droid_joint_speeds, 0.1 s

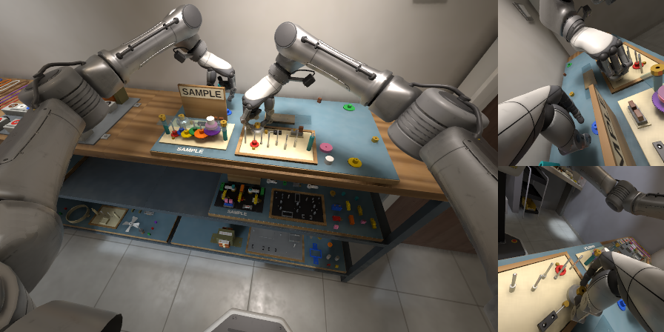R joints 83 24 -56 70 110 -83 -57, 657 70 909, 1 0 -100, -47 88 -1, 8, tips 17 35 123, 18 71 124, 7 47 80, -11 43 71. L joints 76 47 -51 68 105 -76 -42, 771 206 933, 0 0 -100, -26 97 0, 12, tips 15 -31 134, 16 -71 135, 7 -47 80, -11 -43 71. Torso joints 598. Base. Camera 136 13 1296, 67 11 -74, 16 -99 0

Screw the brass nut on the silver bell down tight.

[0.30, -0.57, 0.08, -1.15, -0.01, -1.01, -1.53, 0.95, 0.000, 0.000, 0.000, 0.000, 0.000, 0.000, 0.000, 0.000, 0.000, 0.000, 0.000, 0.000, 0.00, 0.00, 0.00, 0.02, 0.00, 0.00, 0.01, 0.88, 0.000, 0.000, 0.000, 0.000, 0.000, 0.000, 0.000, 0.000, 0.000, 0.000, 0.000, 0.000, -0.001, 0.000, 0.000, 0.00]
